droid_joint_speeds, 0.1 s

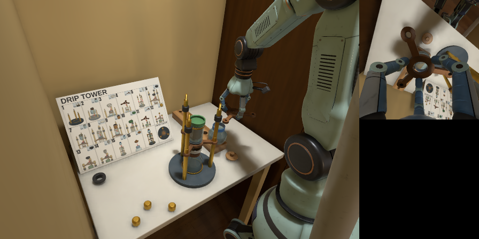R joints 35 -4 128 7 47 -111, 261 -186 213, 0 -1 -100, 31 95 -1, 55, tips 0 -32 146, 32 18 146, -32 18 146. Torso joints 217. Base. Camera 15 539 659, 48 -67 -56, -80 -60 4

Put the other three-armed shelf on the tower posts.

[-0.49, -0.27, -0.39, -0.10, 0.62, 0.63, 0.72, 0.000, 0.000, 0.000, 0.000, 0.000, 0.000, 0.000, 0.000, 0.000, 0.000, 0.000, 0.000, 0.00]
